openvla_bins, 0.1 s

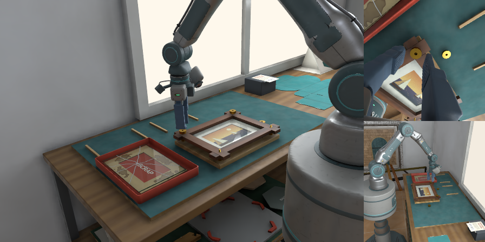R 6 -1 1133, 8 89 45, 17 -46 87, 38. Base. Camera 557, -6 -91 -40

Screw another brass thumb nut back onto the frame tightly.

128 126 131 126 90 111 109 128 128 128
